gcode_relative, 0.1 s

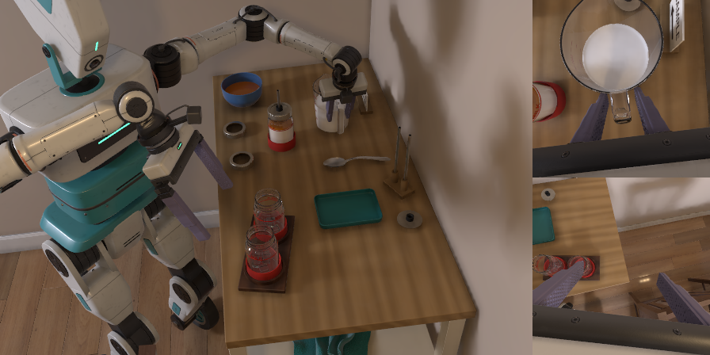R 518 -51 372, 38 18 -90, 43 -90 0, 128. L 321 643 83, -26 22 -94, 63 78 1, 46. Base. Camera 1151 -548 1163, -52 53 -67, 76 64 -8

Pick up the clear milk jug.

T2 G91 G1 X0.4 Y-0.8 Z-0.4 A0.0 B0.0 C0.0 S5.7
